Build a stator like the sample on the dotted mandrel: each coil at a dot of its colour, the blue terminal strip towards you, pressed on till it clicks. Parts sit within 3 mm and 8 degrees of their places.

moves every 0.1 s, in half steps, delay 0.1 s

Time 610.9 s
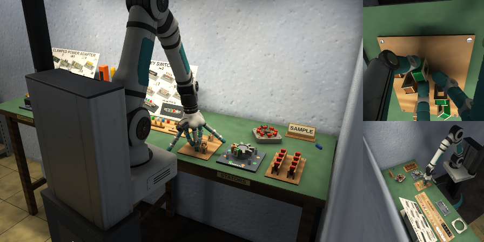C524 R517651533515599497494504600024t500481647i613463629m512516647r488516647l388463630e478509480

Rt500505500m497496500r504495500
R501498497t500501499m500499500r501499499
Rt500506496i498500501m498497497r504495496l501501501
Rt500511493i495501504m496494495r506491493l505502505
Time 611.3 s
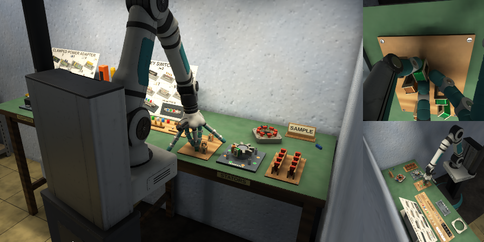C524 R517651533515599497494504600018t500483647i613463629m509513647r490515648l388463630e477509480

Rt500514492i494502506m494492494r507488492l506502505
Ri494502505l506502505
Ri494502505m496496497r507487492l506502505
Rt500509495i494502505m497499499r506488493l506502505
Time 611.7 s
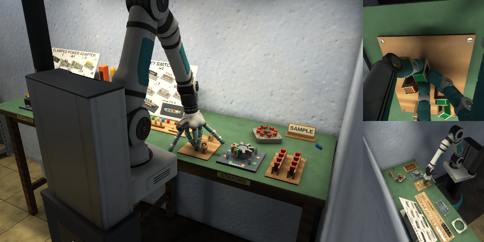C524 R517651533515599497494504600013t500485645i607465634m507509643r490515647l394466635e478509480

Rt500507496i494502504m498501500r505489494l506502504
R501494497i494502504l506502504
R501472497i494502504
R508450497500502500500i494502504r505489494l505502503
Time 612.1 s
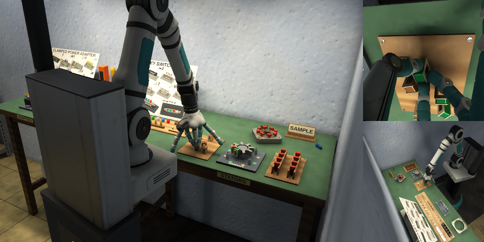C524 R517651533515599497494504600014t500485646i600467640m507509644r490515647l401468640e477509480

R528442495499512498500i493502504l505502503
R553446494499524496500
R582462497500536494500l504501502
R601478497499546492500t500508496i497501501m497500499r505488494l503501502
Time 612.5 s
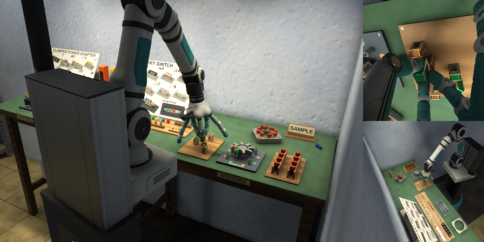C524 R528638533517598494510504599014t500485646i593470644m507510644r490515647l406470643e477507474

R607486496497548491500t500509495m497499499r506487493l503501501
R602490496497546491500t500511494i497501501m496498498r507486492
R581512495497536492500m496497498r508485491
R554536496498524494500l502500501
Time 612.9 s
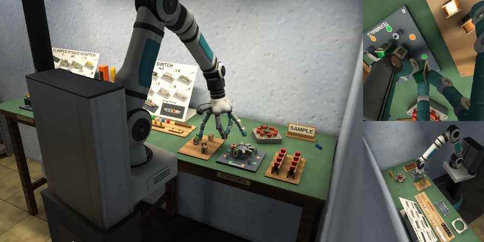C524 R547637532519597487540505592014t500485645i590470645m506509643r489515647l409471644e484510479

R527548497499512496500m497498498
R506544500
R499526498t500510495m498497498r508490494
R496522495t500511493m498496497r508489493
